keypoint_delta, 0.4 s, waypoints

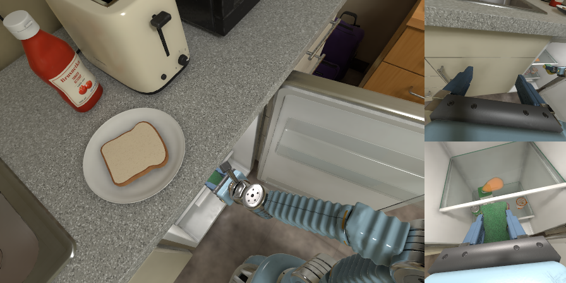R -66 734 239, -59 63 50, 63 -1 77, 46. L -222 470 -335, -56 45 69, 78 1 62, 94. Camera 1317, -8 89 45, 100 9 0

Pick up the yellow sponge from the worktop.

R403516516496491506490491499 L500500501499500499499500499
